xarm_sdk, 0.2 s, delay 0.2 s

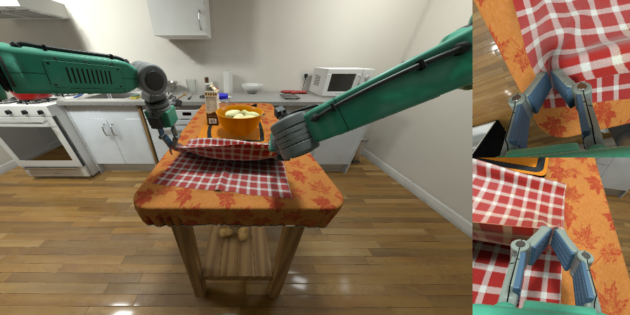R 597 -138 1011, 83 -12 -54, -14 -99 0, 3. L 633 228 1002, 19 -2 -98, -14 -99 -1, 3. Base. Head 0 32. Camera 134 1 1255, 85 0 -53, 0 -100 0
right.set_servo_cartesian([597.3, -137.5, 1011.0, 179.8, -57.2, -8.1])
right.set_gripper_position(23)
left.set_servo_cartesian([633.4, 227.8, 1002.2, -179.5, -11.0, -8.2])
left.set_gripper_position(25)
base.move(0.0, 0.0, 0.0)
head.move(0.1, 31.5)

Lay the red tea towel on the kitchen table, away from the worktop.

right.set_servo_cartesian([554.6, -131.7, 972.2, 179.4, -55.2, -8.4])
right.set_gripper_position(0)
left.set_servo_cartesian([586.3, 236.3, 966.8, -179.3, -1.2, -7.8])
left.set_gripper_position(0)
base.move(0.1, 0.0, 0.0)
head.move(0.2, 31.5)
